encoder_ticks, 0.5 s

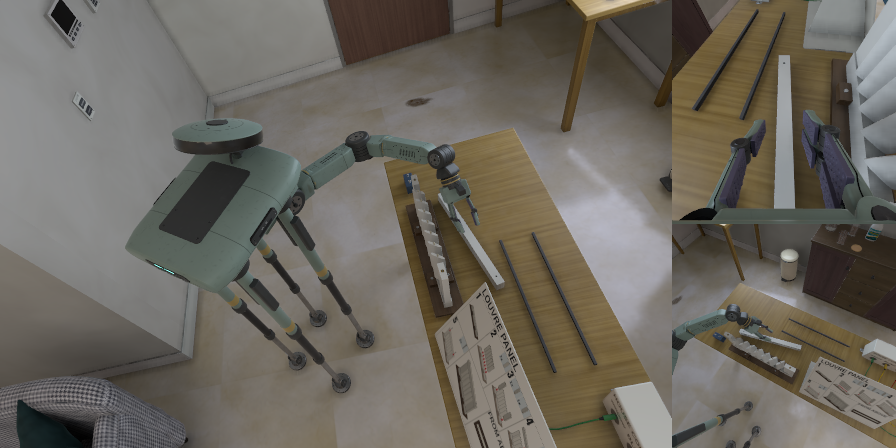R joints 16 82 76 88 75 65 34, 402 -608 900, -48 -52 -71, -73 69 0, 47. Torso joints 616. Base. Camera -398 -902 2170, 41 46 -79, 46 -85 -26
2231,2980,2909,3052,2904,2791,2430,47,616,0,0,2048

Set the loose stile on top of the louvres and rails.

2221,2930,2952,3058,2938,2752,2457,47,616,0,0,2048
